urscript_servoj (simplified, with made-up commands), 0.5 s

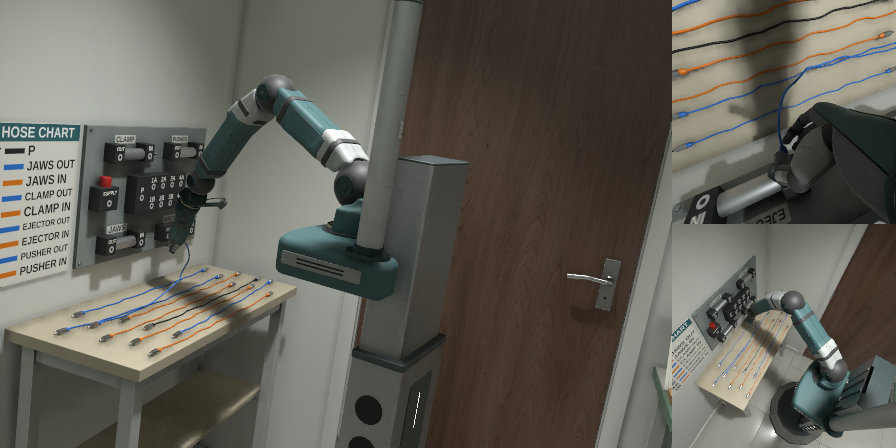R joints 13 54 89 9 -136, 702 -178 140, 66 -57 -49, -9 59 -80, 7, tips 18 31 106, 18 63 108, 6 43 74. Torso joints 746. Base. Camera -567 1351 602, 44 -88 -18, -87 -46 15
servoj([0.2187, 0.9427, 1.5471, 0.1515, -2.3771])
rq_move(237)
set_thumb([0.018, 0.031, 0.106])
set_index([0.018, 0.063, 0.108])
set_middle([0.006, 0.043, 0.074])
set_torso([0.746])
set_base([0.000, 0.000, 0.0000])

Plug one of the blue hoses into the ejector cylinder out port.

rq_move(252)
set_thumb([0.018, 0.033, 0.106])
set_index([0.019, 0.057, 0.107])
set_base([0.000, 0.000, 0.0004])
